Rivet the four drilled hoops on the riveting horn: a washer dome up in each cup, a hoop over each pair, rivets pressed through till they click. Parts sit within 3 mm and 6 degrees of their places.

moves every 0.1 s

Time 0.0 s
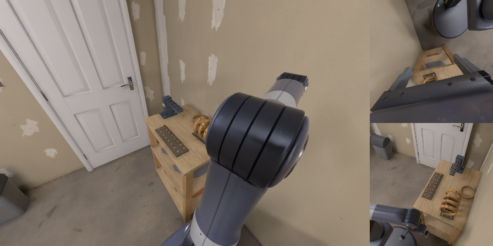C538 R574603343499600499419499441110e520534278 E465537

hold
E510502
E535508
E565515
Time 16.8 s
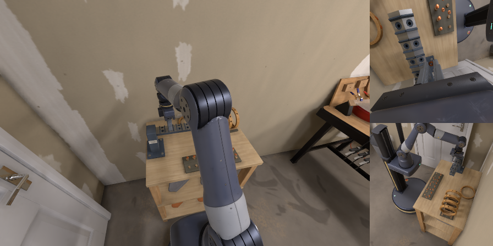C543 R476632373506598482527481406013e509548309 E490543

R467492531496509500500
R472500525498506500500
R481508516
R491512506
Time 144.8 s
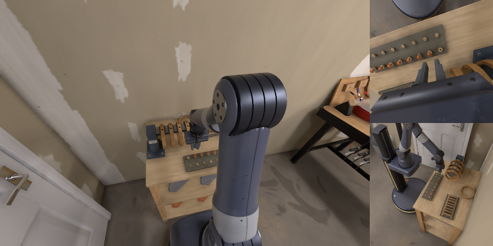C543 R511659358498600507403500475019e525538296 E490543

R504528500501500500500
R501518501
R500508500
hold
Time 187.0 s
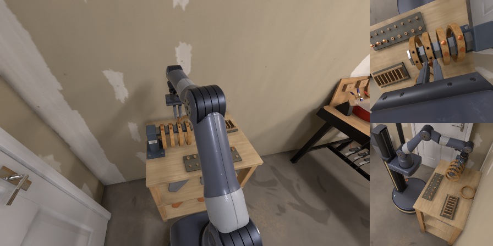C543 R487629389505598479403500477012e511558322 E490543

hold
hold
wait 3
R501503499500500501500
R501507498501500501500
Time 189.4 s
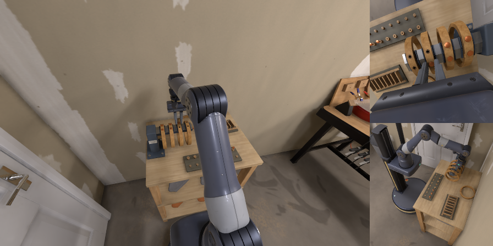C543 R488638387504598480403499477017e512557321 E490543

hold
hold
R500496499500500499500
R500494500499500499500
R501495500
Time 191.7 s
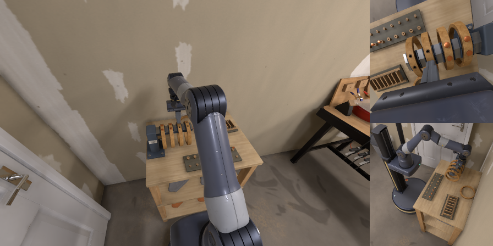C543 R488637387505598479403500477000e512558322 E490543

R501504498
R501507498
R501510497
R501513496
R501516496
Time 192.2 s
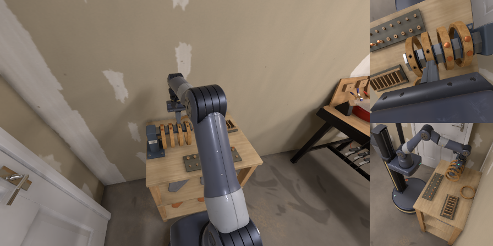C543 R487637388504598480403500477000e512558322 E490543

R501518495
hold
hold
R501513496498500499519
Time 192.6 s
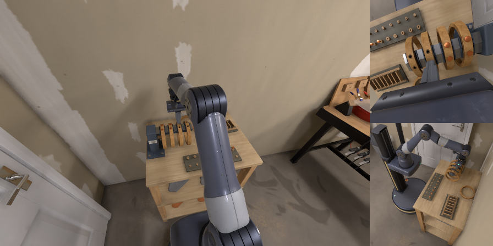C543 R487637388504598480403500477000e512557322 E490543

R501507498
R501498499
R502489501
R511482499
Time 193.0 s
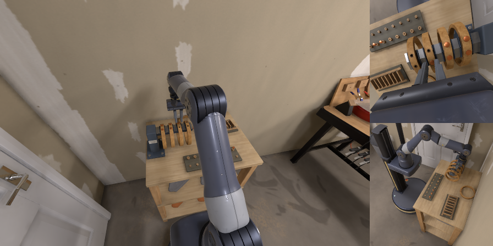C543 R488634388505598479403500477019e512558322 E490543

R522481496501500501500
R534489490503500501500
R543498486504499501500
R547504484504499501500
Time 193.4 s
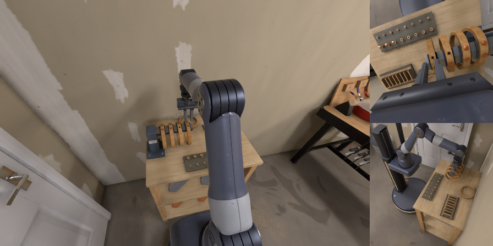C543 R501631385504598482403500477019e519550315 E490543

R546509484505500501500
R545513483505500500500
R544516483504500500500
R542519483504500501500
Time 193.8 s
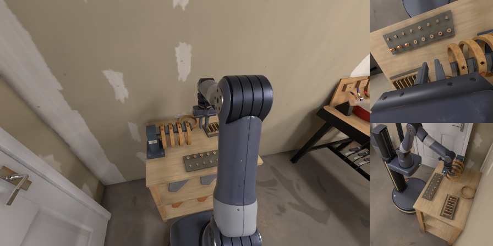C543 R524638377502599490403500477019e528544307 E490543

R542521484505499501500
R541524484505499500500
R538527485504500500500
R534531486504500501500
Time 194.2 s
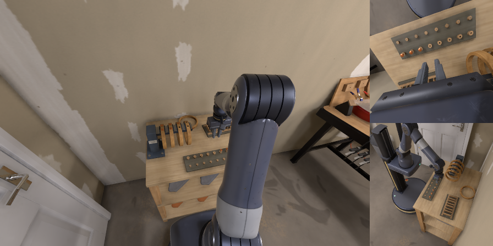C543 R541649371500600496403499476019e535542303 E490543

R531534488504500501500
R523535491
R515534494501500500500
R508526497
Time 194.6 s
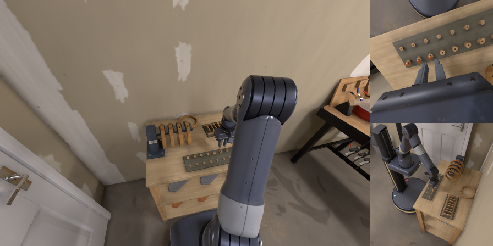C543 R550664368499600499403499476019e540545308 E490543

R503517498
R500508499
hold
hold
hold
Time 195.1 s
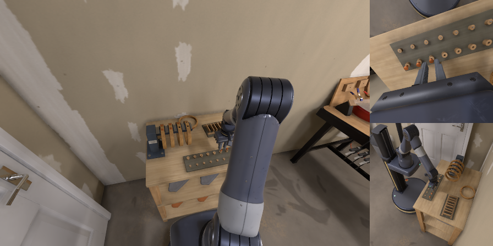C543 R550668368499600500403499476019e541546311 E490543

hold
hold
R499499500
hold
hold
R500500499
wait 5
R501503500
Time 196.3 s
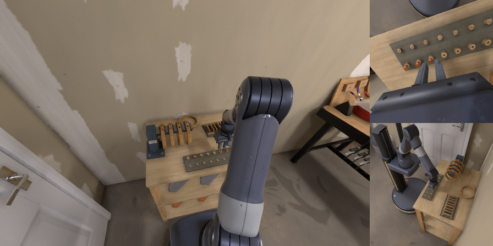C543 R550668368499600500403499476019e541546311 E490543

R501506500499500501500
R501509500497499502500
R501510500497499502500
R500508499
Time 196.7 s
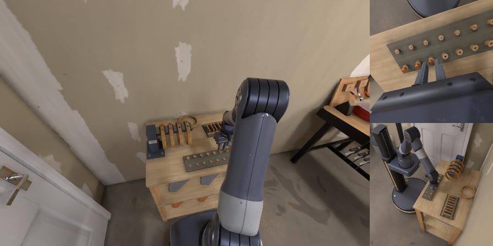C543 R550671368497600496403496475019e542549314 E490543

R500505499
R500503499
hold
hold
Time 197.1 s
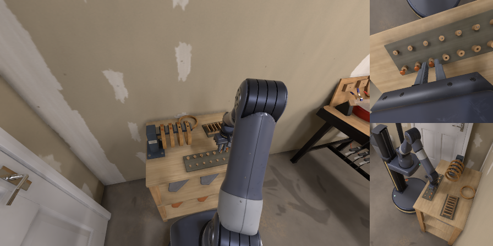C543 R550673368497600496403496475019e542550315 E490543

hold
R500499500500500501481
hold
hold
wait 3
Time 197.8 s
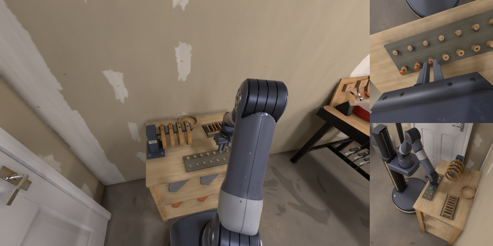C543 R550673368496600496403495475012e542550315 E490543

R500494499
R500487499
R500482498
R498479499
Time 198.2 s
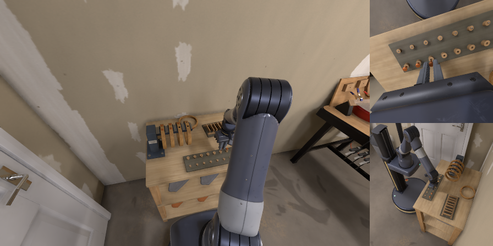C543 R550668368496600496403495475012e542548312 E490543

R489473500501500500500
R479467502502501500500
R470465503504501500500
R463464504505500500500
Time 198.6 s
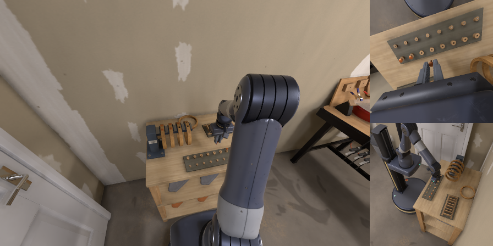C543 R540653369497600501403497476012e537542303 E490543

R459465504506500501500
R458467506506501501500
R457469506506501501500
R457470506506500501500
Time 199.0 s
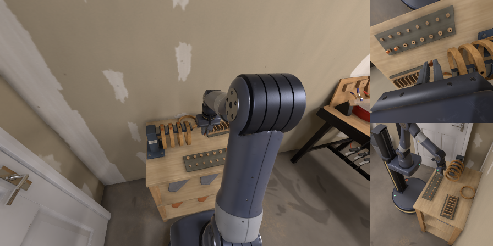C543 R521639371496599510403499476012e530537293 E490543

R456472507506500501500
R454473508506500501500
R454476508506501501500
R455479508505501501500
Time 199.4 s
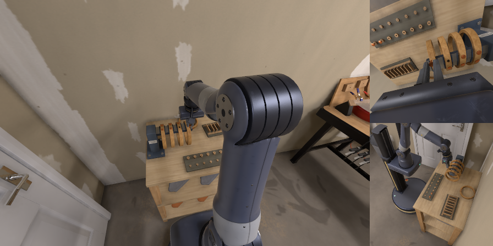C543 R503629374496598518403500477012e525536288 E490543

R461488508503500501500
R472498507
R485506506501500500500
R495510504
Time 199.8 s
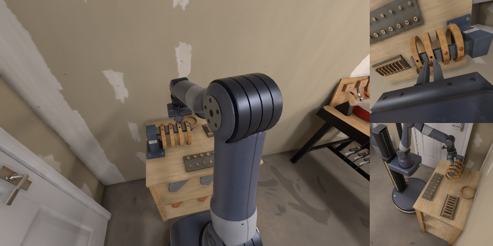C543 R489627377496598521403501477012e521537291 E490543

R501507501
hold
R501500499
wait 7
R502499500
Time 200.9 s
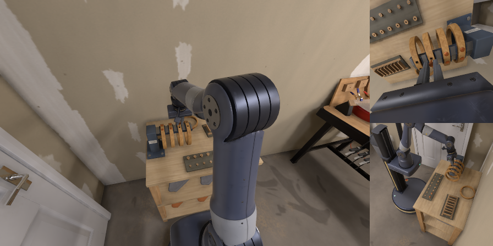C543 R489629377496598521403500477012e520537292 E490543

hold
hold
hold
R501504501500500501500
R501508502
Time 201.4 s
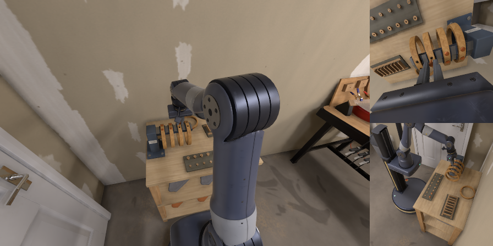C543 R490629378495598521403500477012e520537292 E490543

R501511502
R500511502501500501500
R500512502
R500512502
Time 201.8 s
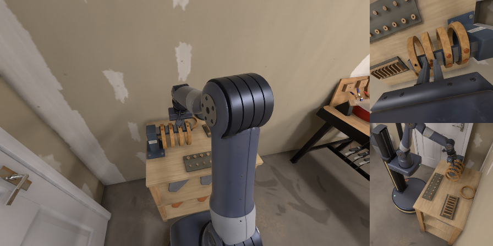C543 R490635379494597522403499477012e520539295 E490543

R500509502
R501506502
R501503501
R501501500
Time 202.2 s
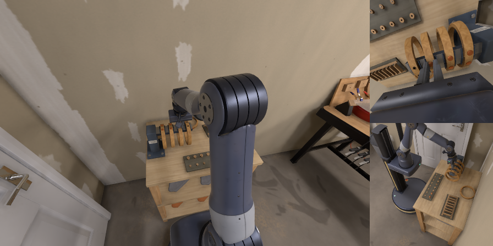C543 R489638380494597521403499477012e519539297 E490543

hold
hold
R501500500500500500510
R501500500500500500505
hold
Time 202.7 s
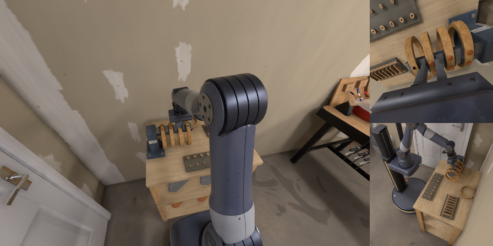C543 R489638380494597521403499477018e519540297 E490543

R501500499
hold
hold
R501498499500500499500
R501495499
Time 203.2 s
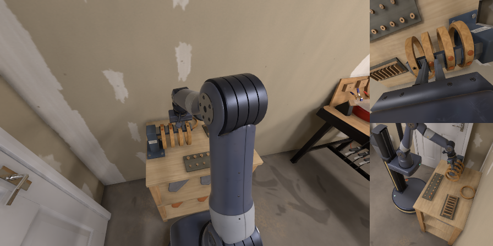C543 R490638380495598521403500477017e519539297 E490543

R500494499
R500497499499500500500
R501499499
hold
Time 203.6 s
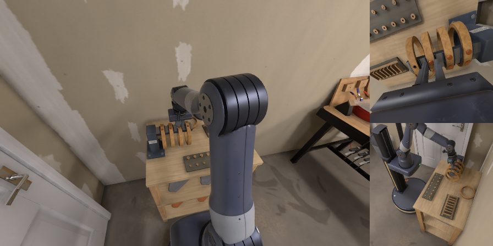C543 R489636380495598521403500477017e519539297 E490543

hold
R500500499500500500483
hold
hold
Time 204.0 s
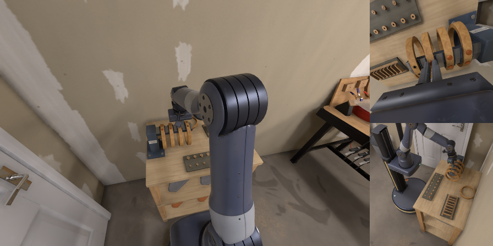C543 R489637379495598521403500477003e519539297 E490543

R501499500
hold
hold
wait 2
R501501499
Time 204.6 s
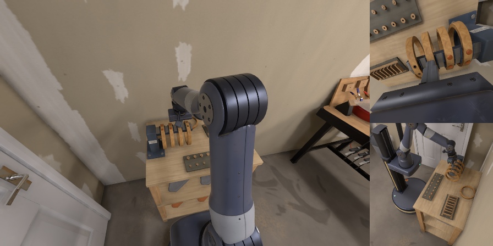C543 R489636380495598520403500477000e519539297 E490543

R501503500
R501503500
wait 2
R500505501
R500507501
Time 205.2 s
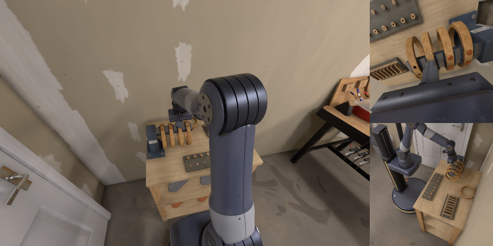C543 R489637380495598521403500477000e519540297 E490543

R500511502
R500513502
R500516503
R500518504
